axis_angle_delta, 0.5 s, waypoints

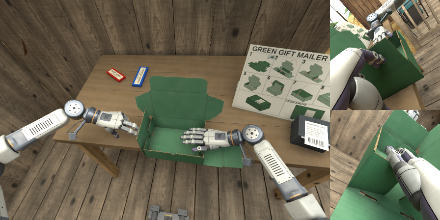R 505 -220 809, -2 45 -89, 12 89 44, 29, tips 54 104 75, 27 143 97, 5 153 102, -18 144 97, -40 124 84. L 520 93 903, -2 -39 -92, 6 92 -39, 96, tips 15 12 123, 24 -106 124, 7 -106 125, -10 -40 66, -21 -39 60. Base. Camera 181 -159 1533, 59 13 -80, 8 -99 -10

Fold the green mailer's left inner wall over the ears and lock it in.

right position: -0.7 0.0 -1.2; rotation: -0.12 0.99 0.00 3.1; gripper: 3.1; thumb: 0.0 -0.1 0.2; index: 0.0 0.0 0.0; middle: 0.0 0.0 0.0; ring: 0.0 0.0 0.1; little: 0.0 -0.1 0.1
left position: 0.1 0.0 -0.1; rotation: -0.06 0.91 -0.41 0.6; thumb: 0.0 0.0 0.0; index: 0.0 0.0 0.0; middle: 0.0 -0.1 0.0; ring: 0.0 0.0 0.0; little: 0.0 0.0 0.0
base: 0.0 0.0 0.0
